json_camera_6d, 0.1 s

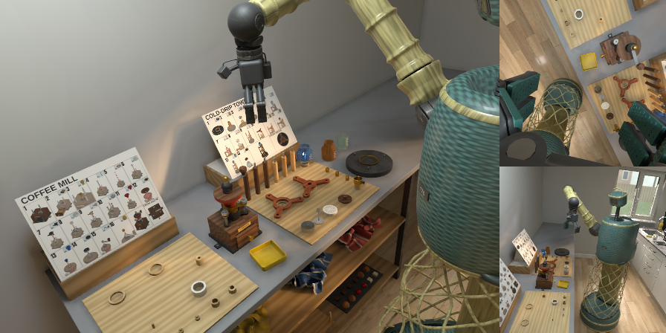R 17 -143 985, 11 85 52, -1 -52 85, 112. Base. Camera 968, -11 -85 -52
{"arm": {"position": [0.017, -0.143, 0.985], "rotation": [-0.994, 0.101, 0.050, -0.010, -0.524, 0.851], "gripper": 0.112}, "base": [0.000, 0.000, 0.000]}

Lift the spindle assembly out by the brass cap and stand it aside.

{"arm": {"position": [0.020, -0.145, 0.984], "rotation": [-0.994, 0.099, 0.049, -0.011, -0.525, 0.851], "gripper": 0.112}, "base": [0.018, 0.000, -0.008]}
